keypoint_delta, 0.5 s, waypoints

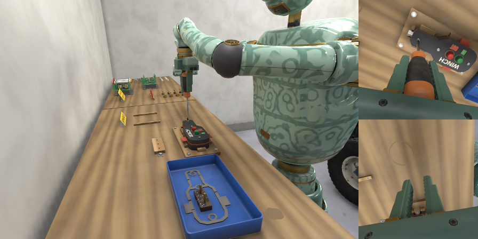R 22 227 1005, 1 100 0, 98 -1 21, 18. L 23 178 817, -1 100 -1, 42 0 -91, 29. Base. Camera 375, -2 35 93, 100 5 0

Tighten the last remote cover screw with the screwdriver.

R500500500 L500506498468499530536499470 B500500500
